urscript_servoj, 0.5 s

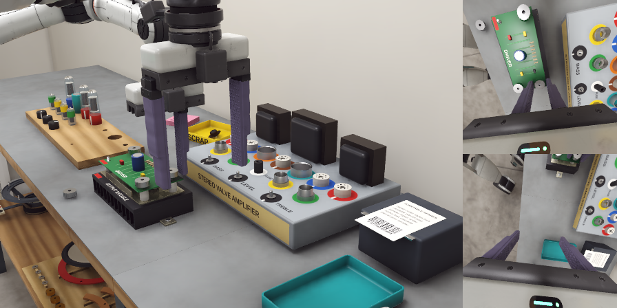R joints 125 29 -117 76 -59 90 -76, 527 -200 1017, 0 0 -100, 90 43 0, 108. L joints 106 18 -104 83 107 -83 -5, 493 59 907, 0 0 -100, 93 37 0, 34. Torso joints 290. Camera 467 -850 1288, 14 92 -36, 99 -16 -3
servoj([2.1789, 0.5132, -2.0460, 1.3317, -1.0351, 1.5633, -1.3227]) # right
rq_move(40) # right
servoj([1.8577, 0.3078, -1.8160, 1.4546, 1.8668, -1.4522, -0.0958]) # left
rq_move(187) # left
set_torso([0.290])

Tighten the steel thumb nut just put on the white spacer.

servoj([2.1785, 0.5137, -2.0463, 1.3329, -1.0355, 1.5622, -1.3224]) # right
servoj([1.9445, 0.2812, -1.9427, 1.4541, 1.9718, -1.3676, 1.0544]) # left
